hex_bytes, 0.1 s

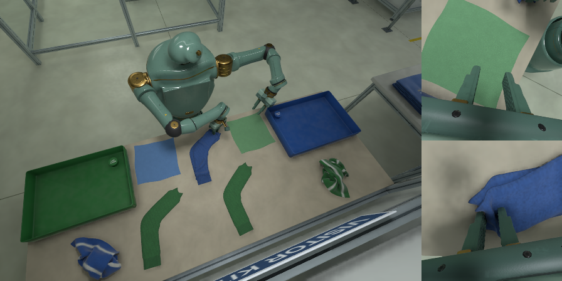R 73 1078 618, -11 99 -11, -69 -16 -71, 20. L 320 939 696, -36 90 -25, -57 0 82, 36. Base. Camera 1094, 4 89 46, 100 -4 0

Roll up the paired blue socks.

7FF8117F97EF7FB800DD1800800800800800800AD0800800800
